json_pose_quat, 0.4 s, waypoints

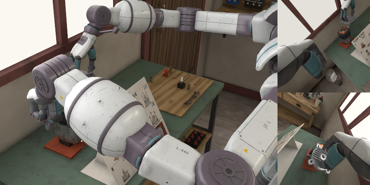R 792 5 322, 0 0 -100, 38 93 0, 47, tips 21 23 153, 29 90 154, 6 91 155. L 678 473 406, 0 0 -100, -87 50 0, 0, tips 30 -55 100, 26 -61 154, 8 -55 93. Base. Camera 178 1207 1038, 25 -82 -51, -95 -31 3
{"right": {"position": [0.792, 0.005, 0.322], "rotation": [0.001, -0.191, -0.981, 0.000], "gripper": 0.047, "thumb": [0.021, 0.023, 0.153], "index": [0.029, 0.090, 0.154], "middle": [0.006, 0.091, 0.155]}, "left": {"position": [0.678, 0.473, 0.406], "rotation": [0.001, -0.501, 0.866, 0.000], "gripper": 0.000, "thumb": [0.030, -0.055, 0.100], "index": [0.026, -0.061, 0.154], "middle": [0.008, -0.055, 0.093]}, "base": [0.000, 0.000, 0.000]}

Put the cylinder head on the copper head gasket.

{"right": {"position": [0.831, 0.067, 0.326], "rotation": [-0.002, -0.106, -0.994, -0.002], "gripper": 0.032, "thumb": [0.024, 0.055, 0.145], "index": [0.029, 0.069, 0.149], "middle": [0.006, 0.079, 0.151]}, "left": {"rotation": [0.001, -0.501, 0.866, -0.001], "index": [0.026, -0.060, 0.154]}}
